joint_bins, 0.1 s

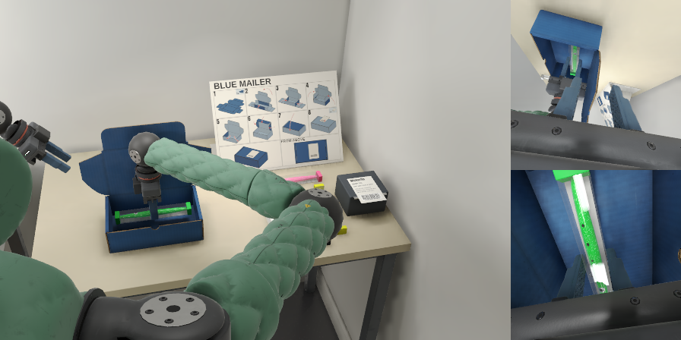R joints 69 27 -82 87 71 -87 -45, 834 -46 901, 0 0 -100, -97 -24 0, 29. L joints 85 52 -94 99 111 -46 -40, 842 175 1055, 17 -65 -74, 97 25 0, 40. Torso joints 773. Base. Camera -293 -334 1880, 81 0 -59, 2 -100 2

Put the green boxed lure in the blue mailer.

126 127 128 127 127 129 127 59 128 128 128 128 128 128 128 92 128 128 128 128
